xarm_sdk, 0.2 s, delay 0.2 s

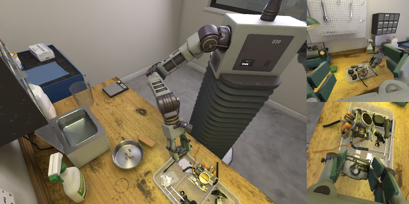R 500 -392 117, 39 32 -86, 64 -77 1, 59. L 454 77 456, 42 -90 -15, -86 -44 27, 112. Camera 835 -514 722, -72 -1 -69, -4 100 3
right.set_servo_cartesian([500.1, -392.1, 117.4, 179.6, -30.5, 39.9])
right.set_gripper_position(451)
left.set_servo_cartesian([453.9, 76.8, 455.5, 120.1, -72.1, -3.9])
left.set_gripper_position(850)

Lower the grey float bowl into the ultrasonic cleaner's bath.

right.set_servo_cartesian([495.5, -419.4, 127.7, 179.8, -31.0, 34.6])
right.set_gripper_position(349)
left.set_servo_cartesian([453.5, 76.6, 455.7, 120.0, -72.2, -3.8])
